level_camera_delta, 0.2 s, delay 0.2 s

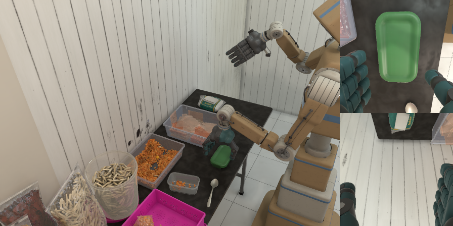R 376 840 1780, -65 64 40, -52 0 -85, 156, tips 0 -96 181, 43 93 184, 14 93 184, -14 93 184, -43 93 184. L 208 1198 1282, -6 100 3, 85 7 -52, 111, tips 0 70 180, 43 -67 184, 14 -67 184, -14 -67 184, -43 -67 184. Camera 2031, -4 58 81, 100 6 0

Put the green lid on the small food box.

R500500500500500500500 L499506503500500500501t500501500i500500500m500500500r500500500l500500500
